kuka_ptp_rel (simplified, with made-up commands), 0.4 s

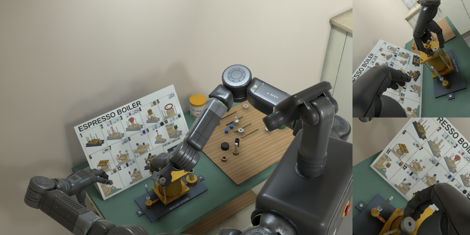R joints 98 13 -107 104 54 -86 112, 476 0 158, 3 -1 -100, 97 -26 4, 26, tips 15 26 124, 24 66 125, 6 67 125, -10 43 58, -22 41 53. L joints 78 23 -46 31 104 -98 -88, 596 195 208, -4 -28 -96, 10 95 -28, 96, tips 15 12 123, 21 -106 124, 4 -106 125, -13 -107 122, -28 -104 102. Torso joints 290. Base. Camera -147 727 1281, 45 -60 -66, -83 -56 -6

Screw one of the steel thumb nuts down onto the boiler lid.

R: PTP_REL {A1 2.93, A2 12.38, A3 -4.44, A4 2.30, A5 3.28, A6 36.18, A7 -44.96}
R: GRIP(25.9)
R: SET_ring({ring_x 0.1, ring_y -1.1, ring_z 4.9})
R: SET_little({little_x -0.3, little_y 0.3, little_z 1.6})
L: PTP_REL {A1 -0.01, A2 -0.07, A3 -0.02, A4 -0.32, A5 -0.02, A6 -0.02, A7 -0.25}
